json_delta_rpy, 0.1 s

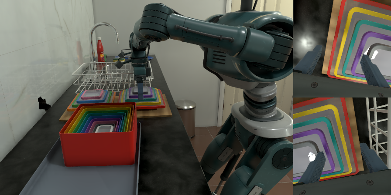R 403 -285 94, 0 -1 -100, 0 -100 1, 70. L 401 -99 92, 0 1 -100, 1 -100 -1, 77. Base. Camera 394 864 415, -2 -94 -33, -100 3 -3

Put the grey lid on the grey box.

{"right": {"position": {"x": 0.8, "y": 4.0, "z": 13.0}, "grip": 0.64}, "left": {"position": {"x": 1.9, "y": 4.1, "z": 13.0}, "grip": 0.71}}
